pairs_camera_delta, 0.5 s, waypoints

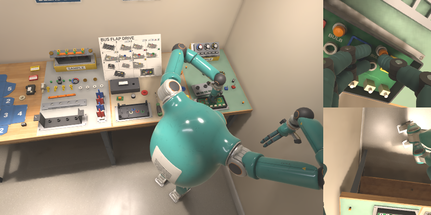R 595 164 1118, -8 55 83, -92 27 -27, 126, tips 0 -75 146, 12 74 147, -12 74 147. L 370 -66 1489, 9 43 90, 75 -62 22, 8, tips 0 9 142, 12 -16 147, -12 -16 147. Base. Camera 1217, 8 -55 -83

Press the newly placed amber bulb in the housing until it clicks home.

R: position x=+1 y=-2 z=+0 rotation rx=+0.0 ry=+0.1 rz=+0.0 | L: position x=-9 y=+7 z=+2 rotation rx=-1.1 ry=-1.3 rz=+0.7 grip=+16 thumb thumb_x=+0 thumb_y=+17 thumb_z=+9 index index_x=+0 index_y=+0 index_z=+0 middle middle_x=+0 middle_y=+0 middle_z=+0 | base forward=+0 left=+0 turn_left=+0.0
